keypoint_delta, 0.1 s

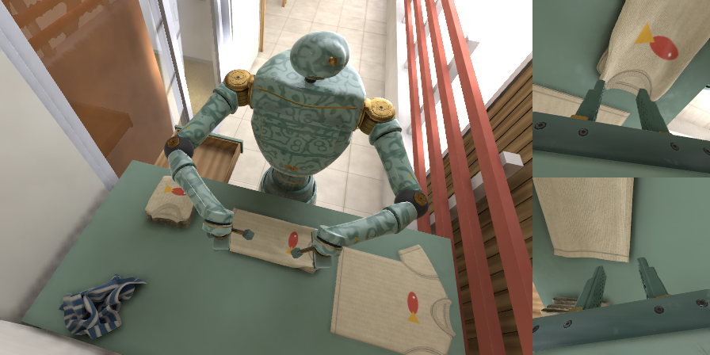R -91 907 377, 2 99 15, 2 15 -99, 46. L 212 910 330, 3 99 17, -1 -17 99, 46. Base. Camera 1811, 4 82 57, 100 -5 0

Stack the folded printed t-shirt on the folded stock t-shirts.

R513488509489510474503495473 L498488525488510475502496474 B500500500
